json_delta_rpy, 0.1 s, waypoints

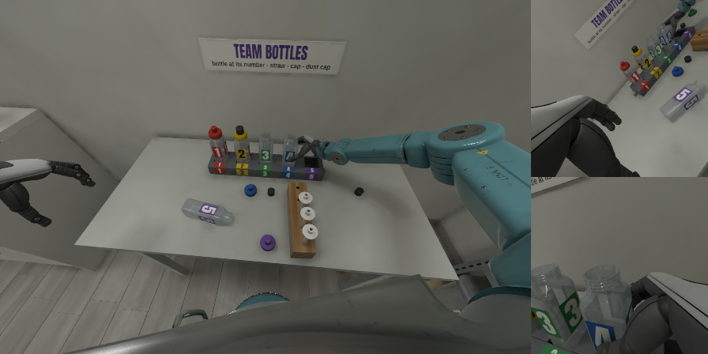R 641 -214 103, 20 72 -66, 97 -26 1, 55, tips 14 10 124, 21 81 126, 4 81 126. L 397 373 293, 0 0 -100, -90 43 0, 85, tips 15 3 124, 21 -97 125, 4 -97 125. Base. Camera 127 -13 622, 61 -11 -78, -18 -98 0

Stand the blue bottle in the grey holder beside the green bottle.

{"right": {"position": {"x": -3.8, "y": -13.0, "z": 14.1}, "rotation": {"roll": -0.5, "pitch": 0.6, "yaw": 0.1}, "grip": 0.79, "thumb": {"thumb_x": 1.0, "thumb_y": -10.9, "thumb_z": 0.0}, "index": {"index_x": 0.0, "index_y": 11.9, "index_z": 0.0}, "middle": {"middle_x": 0.0, "middle_y": 13.0, "middle_z": 0.0}}, "left": {"position": {"x": 0.4, "y": -0.1, "z": -0.2}, "thumb": {"thumb_x": 0.3, "thumb_y": -0.3, "thumb_z": 0.4}, "index": {"index_x": 0.0, "index_y": -0.1, "index_z": 0.0}, "middle": {"middle_x": 0.0, "middle_y": -0.6, "middle_z": 0.0}}, "base": {"forward": -0.9, "left": -0.4, "turn_left": 0.0}}
